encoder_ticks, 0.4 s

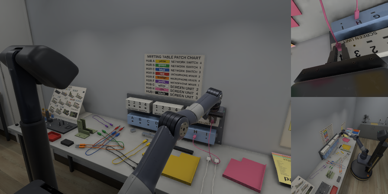R joints 18 52 24 10 73 -18, 753 -189 199, 53 0 -85, 1 100 1, 16. Torso joints 337. Base. Camera -268 -271 640, 85 45 -29, 46 -89 -1
2256,2643,2321,2162,2880,1845,16,337,0,0,2048

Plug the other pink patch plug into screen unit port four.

2254,2647,2313,2161,2884,1847,31,337,0,0,2048
